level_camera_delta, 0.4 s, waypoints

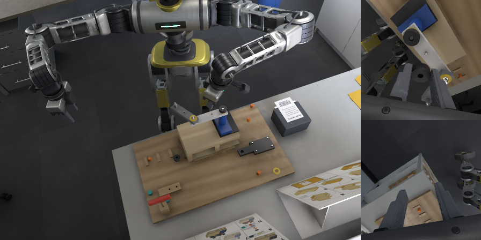R -485 806 564, 0 100 0, 3 0 100, 44. L 34 821 591, -16 98 10, -53 0 -85, 29. Base. Camera 1109, -9 84 53, 99 10 0

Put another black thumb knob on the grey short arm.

R500500500500500500500 L439488467500519500496 B500500500
